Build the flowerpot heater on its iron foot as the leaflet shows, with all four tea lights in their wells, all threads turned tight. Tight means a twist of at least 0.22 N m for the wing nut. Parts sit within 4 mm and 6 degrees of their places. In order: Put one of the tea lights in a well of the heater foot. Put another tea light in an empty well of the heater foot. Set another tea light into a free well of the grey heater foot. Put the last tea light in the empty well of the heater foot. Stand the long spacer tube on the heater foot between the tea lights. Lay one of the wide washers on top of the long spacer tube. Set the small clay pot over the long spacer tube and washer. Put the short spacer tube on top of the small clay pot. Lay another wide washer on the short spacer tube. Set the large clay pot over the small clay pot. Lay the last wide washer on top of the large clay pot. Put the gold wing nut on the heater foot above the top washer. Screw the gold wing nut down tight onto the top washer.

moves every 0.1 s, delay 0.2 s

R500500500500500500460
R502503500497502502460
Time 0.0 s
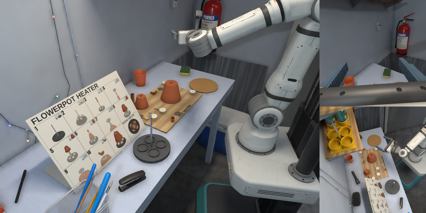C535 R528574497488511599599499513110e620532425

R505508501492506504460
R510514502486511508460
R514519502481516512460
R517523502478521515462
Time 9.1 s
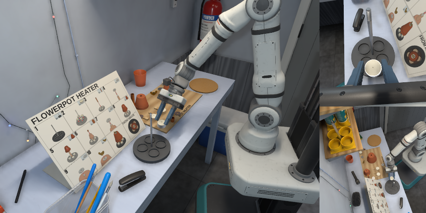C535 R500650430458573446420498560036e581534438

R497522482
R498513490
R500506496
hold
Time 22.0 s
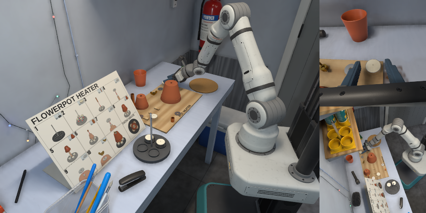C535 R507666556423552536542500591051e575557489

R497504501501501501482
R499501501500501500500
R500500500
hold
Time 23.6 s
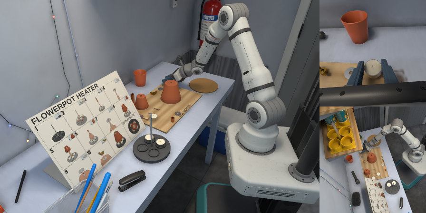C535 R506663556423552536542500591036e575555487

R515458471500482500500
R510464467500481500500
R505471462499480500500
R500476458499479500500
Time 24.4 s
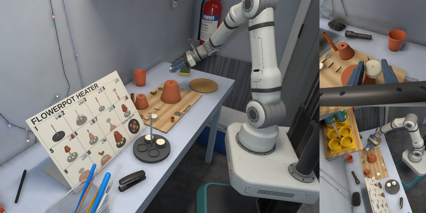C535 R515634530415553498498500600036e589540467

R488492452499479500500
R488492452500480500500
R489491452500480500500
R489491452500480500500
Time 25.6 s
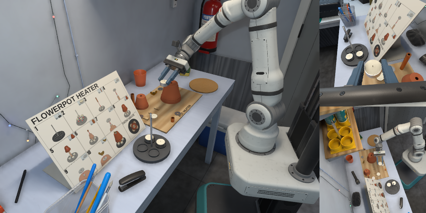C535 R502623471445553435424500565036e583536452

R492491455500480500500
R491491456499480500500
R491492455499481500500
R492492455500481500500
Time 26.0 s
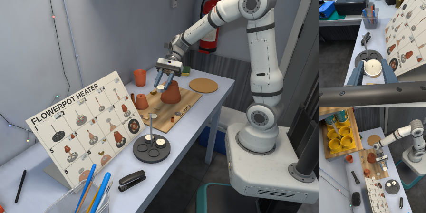C535 R499620452465553423409500541036e579536449

R493491451500481500500
R493492448500483500500
R493496447499488500500
R493501450499492501500
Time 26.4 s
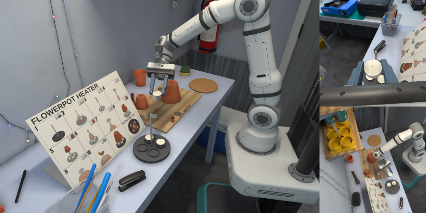C535 R496617433488553416401500514036e574537444

R495512460
R496525473
R498535487
R499541496
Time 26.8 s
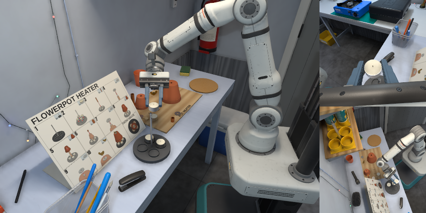C535 R494617413499553415400500501036e570537439

R500543500
R500543501
R500542500
R500542500
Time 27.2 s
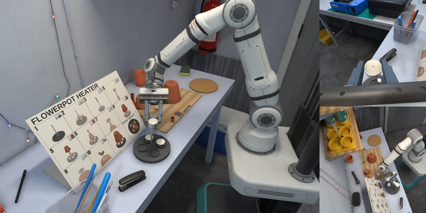C535 R494633409499552415400500501036e562541440

R500542500
R500541501
R500534501
R500525500
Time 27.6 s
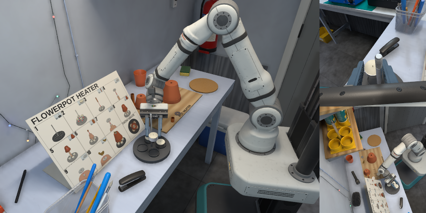C535 R493651409499552415400500501036e551547444

R500513500
hold
hold
hold
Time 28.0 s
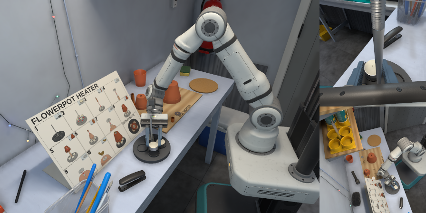C535 R493662409498552415400500502036e544553446

R500504498
R501510496
R501513495
R500512497
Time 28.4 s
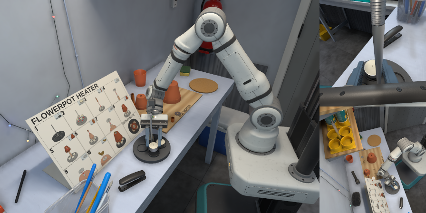C535 R493663409498553415400500502036e543553446

R500508499
R500505500500500500510
R500502500501500500507
hold
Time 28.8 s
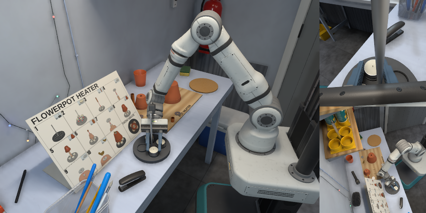C535 R494667408498553415400500502036e540556446

hold
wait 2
R500495506
R500491514
R501484524
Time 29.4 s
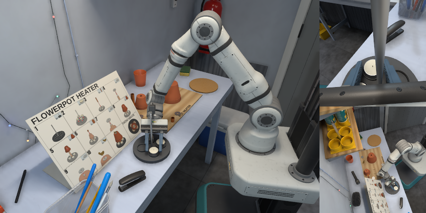C535 R494668408498553415400500502043e540556446

R501481530
R500480536500501500500
R498483540500503500500
R496488542501511499500
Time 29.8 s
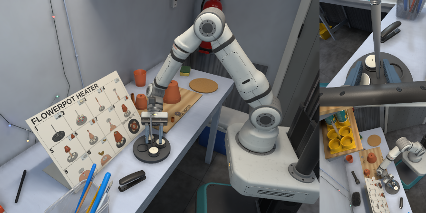C535 R494662416498553415400500502043e544553449

R494493542502519499509
R494497541503524499500
R496500541503526499500
R499502540503526499500
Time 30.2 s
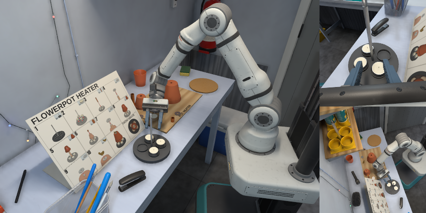C535 R492657433487554417401500516045e550551456

R503504540503526499500
R506506540503526499500
R509507540502526498500
R510507539502525498500
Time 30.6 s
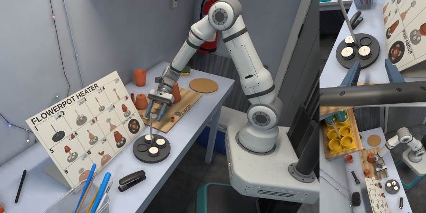C535 R491657450459558429414500550052e559547460

R509507538502523498500
R507506532502516499500
R505504524501508499500
R502502513
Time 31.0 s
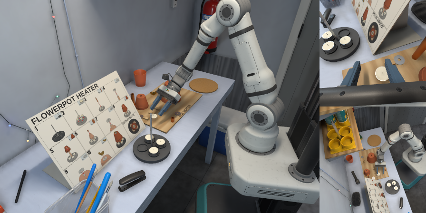C535 R494660466439561449436500577052e566545463

R500500504500501500500
R500500500
hold
R500501500
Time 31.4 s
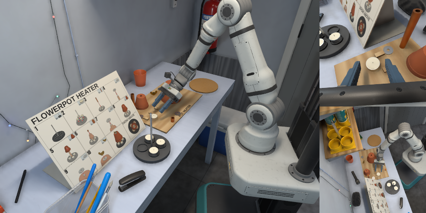C535 R495661473436561454442500582052e567545466

R497504498
R494509496
R492513494
R491515493
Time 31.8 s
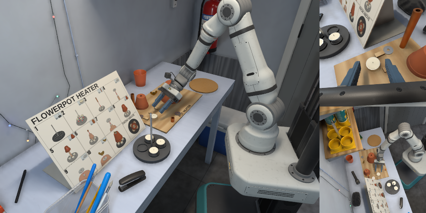C535 R495662472435561454442500582052e567546466

R492515494
R493513495
R495508497
R497503498500500501481
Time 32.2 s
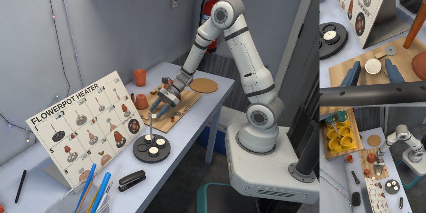C535 R491668470435561454442500582052e562549468

R499501499500500500500
hold
hold
hold
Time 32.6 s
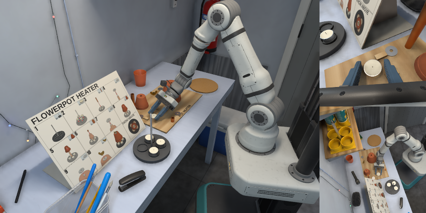C535 R490670469435561454442500582043e559551468

hold
R500500500500500500496
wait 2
R500491499
R500481495
R497469484
R494462473
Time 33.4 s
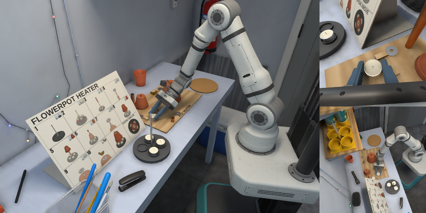C535 R490669469435561454442500582036e560550468

R491457465
R491456462500499500500
R490455462
R489455462
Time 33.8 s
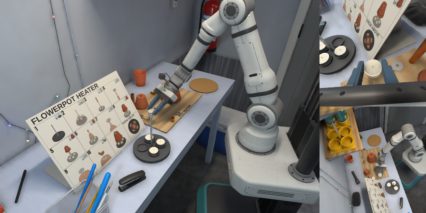C535 R488655459436561454442500582036e568541455

R489455462500499501500
R489455462
R489455462499498500500
R490458461
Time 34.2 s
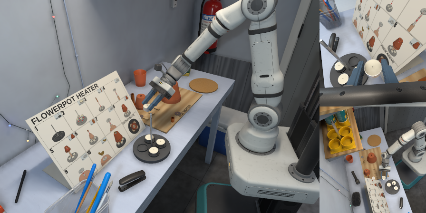C535 R484636443436562454441500581036e580534440

R492470459
R494483457
R497496463
R500502474
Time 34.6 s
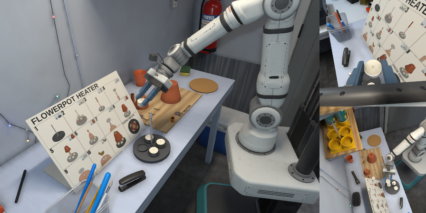C535 R480620427437561453440500580036e591532432

R501503487
hold
hold
hold
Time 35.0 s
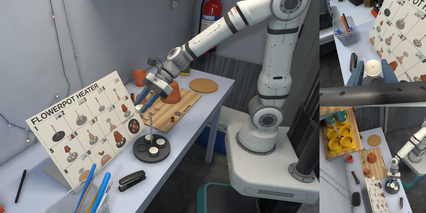C535 R480620415437561452440500580036e593531430

R500504501499503502500
R499509501498507504500
R500518500498508504500
R500524500498507503500
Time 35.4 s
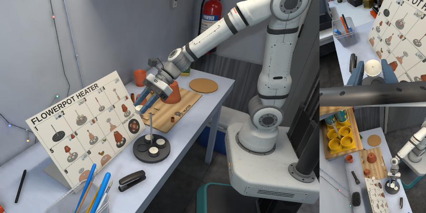C535 R480621416435560453442500582036e593531430

R500530501
R500533502
R500534501
R500534500
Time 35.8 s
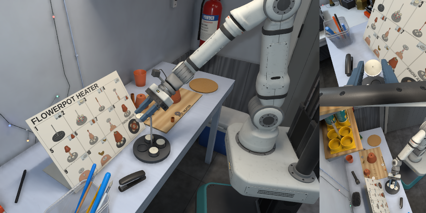C535 R480631416429556457449500586036e588532430

R501534500
R501534500
R500534500
R499534500
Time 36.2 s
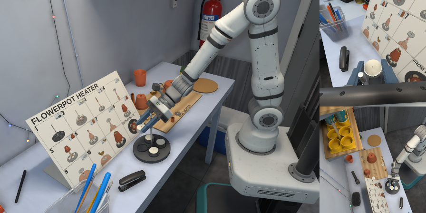C535 R480645416429556457449500586036e576535433

R500534500
R501533500
R501528500
R500522500
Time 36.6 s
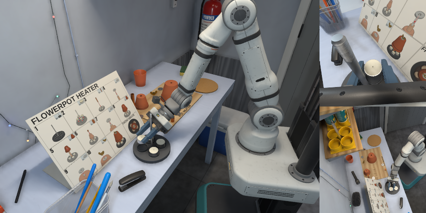C535 R480659416429556457449500586036e561540435

R500512500
R500505500500500500510
R500501500500500500507
hold
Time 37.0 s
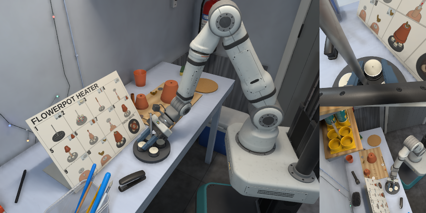C535 R480667416429556457449500586036e552546437

R500500500
hold
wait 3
R500492500
R500482500
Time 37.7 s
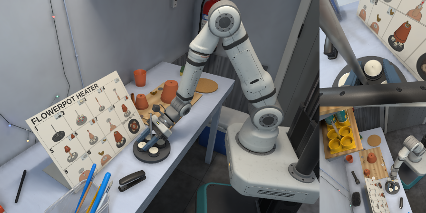C535 R480667416429556457449500586043e551546437

R501469500
R501460500
R500455500
R500454500
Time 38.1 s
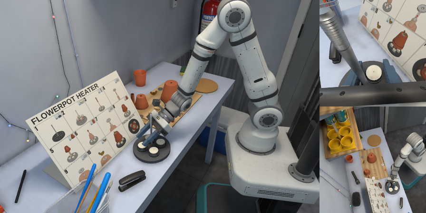C535 R480659416429556457449500586043e558542436

R500454500
R499453500
R498453502
R494454507500501500500
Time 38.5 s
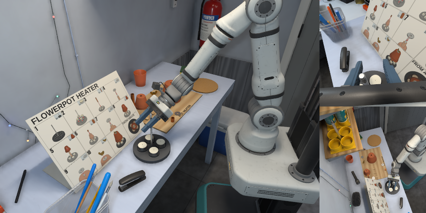C535 R480640416429556457449500586043e577535432

R487459518500502500500
R479466528500503499492
R480479537501505499500
R487492541501507498500
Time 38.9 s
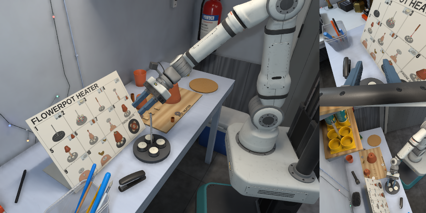C535 R476622421428556459450500587043e590532430

R499508545501509498500
R508519548501510498500
R514527549501510498500
R516528548501510498500
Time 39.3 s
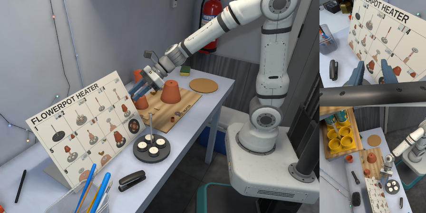C535 R472621438426559467459500591035e588532433

R516530548501511498500
R514530548501511498500
R510532548501510497500
R504534547501510497500
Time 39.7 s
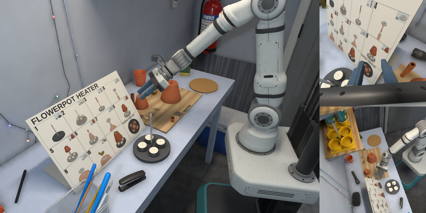C535 R478632458424561478473500596035e584533438

R498534543501509498500
R494532537501507498500
R493525528500505499500
R494517518
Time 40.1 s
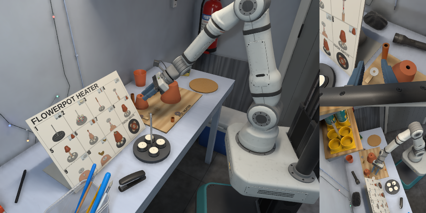C535 R479646476424563489485500599035e575537447

R496508509
hold
hold
hold
